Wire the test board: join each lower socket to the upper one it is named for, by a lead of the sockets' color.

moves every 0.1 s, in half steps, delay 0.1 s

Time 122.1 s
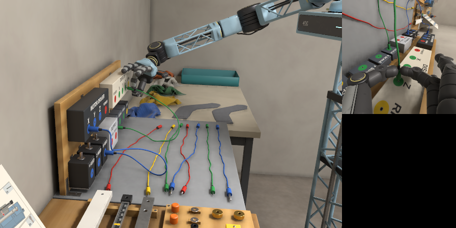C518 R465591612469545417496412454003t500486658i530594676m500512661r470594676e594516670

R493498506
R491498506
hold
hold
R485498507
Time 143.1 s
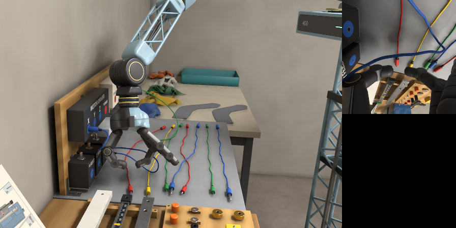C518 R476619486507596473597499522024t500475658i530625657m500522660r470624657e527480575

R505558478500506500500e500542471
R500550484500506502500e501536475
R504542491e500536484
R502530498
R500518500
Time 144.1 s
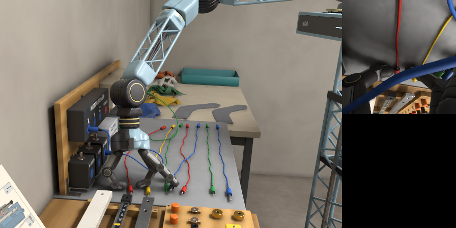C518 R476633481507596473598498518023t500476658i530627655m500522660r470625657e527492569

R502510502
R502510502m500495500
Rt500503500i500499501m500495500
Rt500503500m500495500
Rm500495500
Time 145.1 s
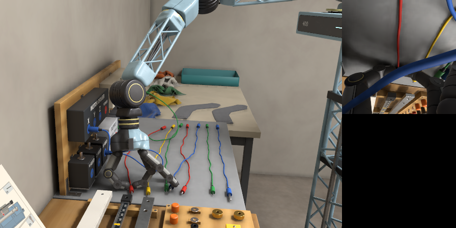C518 R477633481508596474598497518005t500483657i530626656m500511659r470623659e527493569

R499472506i500490508m500465472r500492506
R498460509i500493506r500492506
R497460507t500522485i500492506m500465472r500492506
R499474504t500520488i500492506m500469477r500492505
Rt500517490i500492506m500473481r500492505
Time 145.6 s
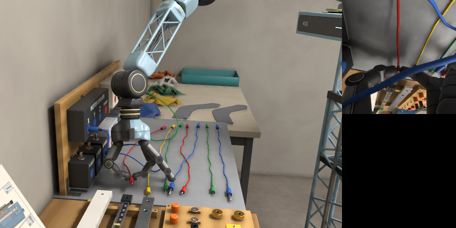C518 R476626483506596473598499518005t500484658i530614666m500511661r470612667e527486571

Rt500514492i500492505m500477485r500492505
Rt500512493i500492505m500480487r500492505
R506496499i500495503r500492505
R530486497500504498500i500495502r500494503
R558472495502508498500
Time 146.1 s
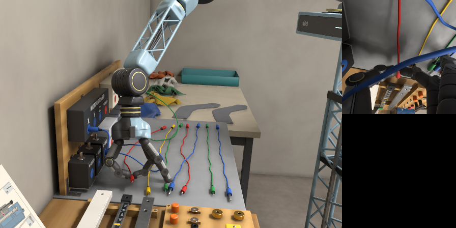C518 R477625483506596473598499518004t500484658i530603673m500511661r470599675e527484572

R583458494502510498500t500513492i500497501m500478486r500499500
R596452491499512496500t500516491i500496502m500474483r500499500
R601452492501514496500t500518489i500495502m500471480
R601454494501516494500t500520487m500468476r500498501
R594460497500524492500t500522485i500497501m500465472
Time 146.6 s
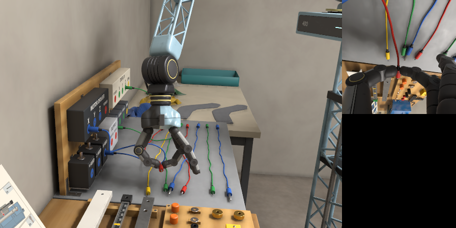C518 R500614481504596473600497506004t500484658i530596676m500511661r470596676e528462569

R580468502500532490500t500524482m500463468
R561478507499536488500
R548486512499536486500
R532490522499536486500
R516490533497536486500
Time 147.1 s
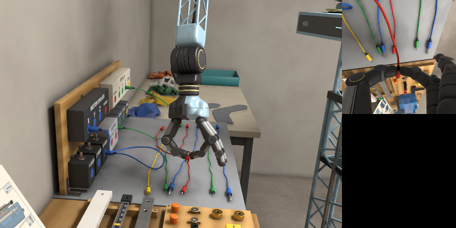C518 R518607482504595470596488475004t500484658i530595676m500511661r470595677e532443560

R501490543495536487500
R491492551495536487500
R481494560495534485500
R474494565493534485500
R467496573491534486500
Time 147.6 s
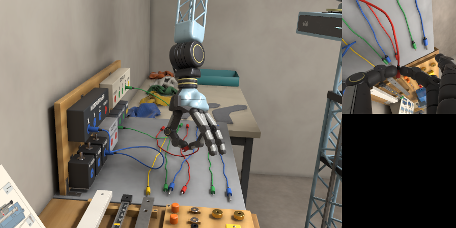C518 R516605495505593465581476446004t500484658i530595676m500511661r470595677e533441573

R465496573489534486500
R463498572487534487500
R463502572487536489500t500522485m500465472r500499500
R462506570487536489500i500499501m500466472
R462510568486534491500
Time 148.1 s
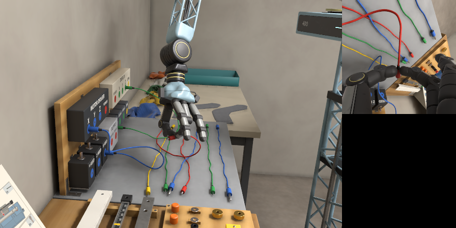C518 R507604514502589454556461427004t500484658i530595676m500511661r470594677e537449605

R462516566486534491500t500524483m500463468
R459522565486536491500
R458530559484536493500t500522485m500465472
R457538553485534495500t500524483m500463468
R453542547483534496500i500500499
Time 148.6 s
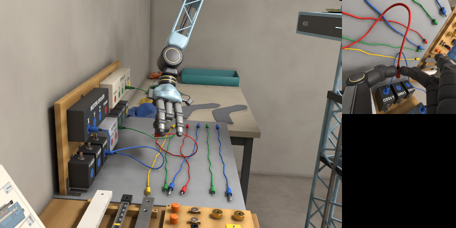C518 R496610531493582443527447420004t500484658i530594677m500511661r470594677e546465630

R446542543483536498500
R440538534483534498500i500501499
R435532523484532500500
R436528515484530502500
R440522507486526501500
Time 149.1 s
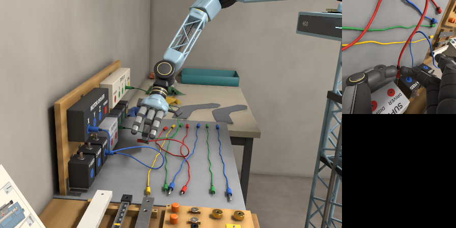C518 R480620539477573436501434425004t500484658i530594676m500511661r470594677e555488644

R464512502492516502500
hold
R500498498t500523484m500464470
Rt500520486i500496502m500468475r500496501
Rt500517489i500492503m500472480r500493503
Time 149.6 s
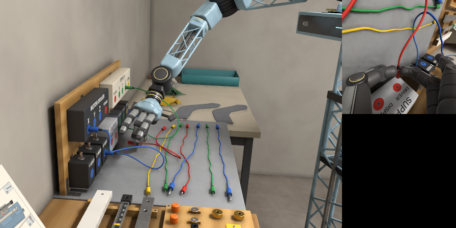C518 R474622540470570435494431428004t500484658i530594676m500511661r470594677e557498646

Rt500514491m500477484r500493503
Rt500512493i500498501m500479487r500499501
Ri500503499r500503499
R498500498i500505498r500505498
R484500500500502500500
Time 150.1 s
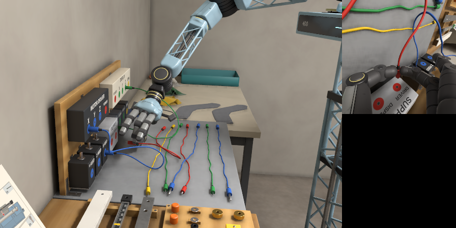C518 R474622540470570435494431428004t500484659i530589678m500511662r470590679e557497646

R466500502i500504499r500503498
R458500503
R456502506
R464502504500502500500
R474500502
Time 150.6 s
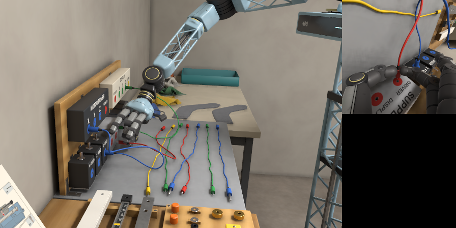C518 R465623541470570435494431428004t500484659i530594677m500511662r470593676e555500642

R482500500
R484500502500500500500
hold
Rt500513492m500478485r500501500
R497498503t500516490i500500499m500474482
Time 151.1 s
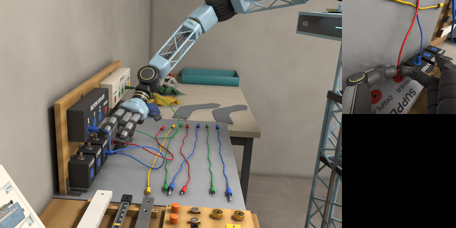C518 R461623541470570435493430429004t500484659i530594677m500511662r470593676e554502640

Rt500518488m500471478
Rt500521485m500467473
R497498503t500523483i500501500m500464469
R497496505t500524483m500463468
R495494505
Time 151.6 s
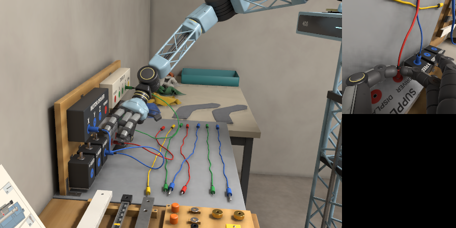C518 R461623541470570435493430429004t500484658i530595676m500511661r470594676e554502640

R489496507
R485496505
R483496506
R485496505
hold
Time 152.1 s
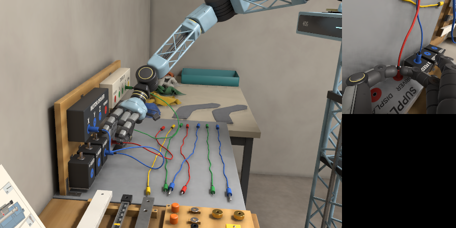C518 R459622541470570435493430429004t500484659i530595676m500511662r470594676e553502640

hold
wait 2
R487496505
R485496505
R483496506
hold
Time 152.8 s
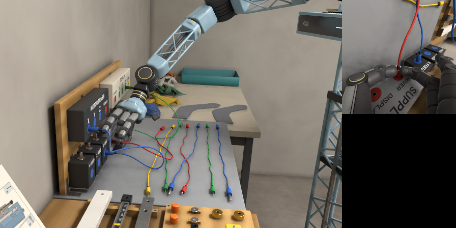C518 R459622541470570435493430429004t500484659i530595676m500511662r470594676e553502639

hold
R493498504500500500500t500519487m500470477
R500498500t500507496m500488494
R502500500t500499500m500499500
Rm500501500
Rt500499500
R502500502t500499500m500501500
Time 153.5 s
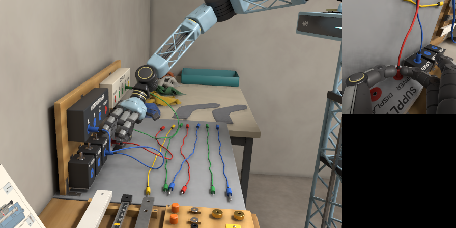C518 R459622541470570435493430429006t500483659i530595676m500512662r470594676e553502640

R514492507t500497500m500502500
R529484512502500500500t500493500i500510495m500508499r500510495
R540480514511502502500t500491499i500519490m500510498r500519489
R547480510517502502500t500494499i500520489m500507498r500520488
R546484502523504501500t500498499i500515490r500519487
